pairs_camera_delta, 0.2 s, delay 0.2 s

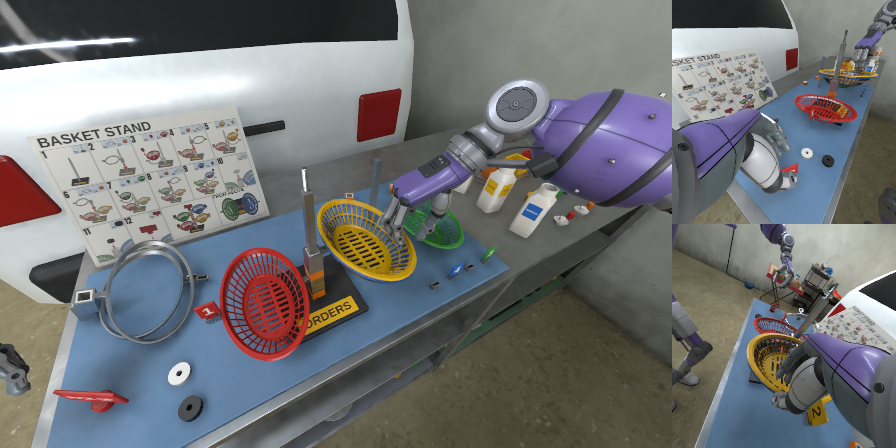R 127 18 435, -5 78 62, -99 5 -13, 21, tips 15 28 124, 24 64 125, 7 65 125, -10 40 66. L -367 197 268, 49 68 55, -15 68 -71, 30, tips 15 -24 124, 23 -69 125, 6 -70 125, -10 -40 66. Base. Head -11 44. Camera 1274, 0 -72 -69

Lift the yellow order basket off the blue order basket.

R: position x=-1 y=+10 z=+8 rotation rx=+0.1 ry=+0.0 rz=+0.0 grip=-1 thumb thumb_x=+0 thumb_y=+0 thumb_z=+0 middle middle_x=+0 middle_y=+0 middle_z=+0 ring ring_x=+0 ring_y=+0 ring_z=+0 | L: position x=+0 y=+0 z=+0 grip=+1 thumb thumb_x=-1 thumb_y=+0 thumb_z=+0 index index_x=+0 index_y=-1 index_z=+0 middle middle_x=+0 middle_y=+1 middle_z=+0 ring ring_x=+0 ring_y=+0 ring_z=+0 | base forward=+0 left=+0 turn_left=+0.0
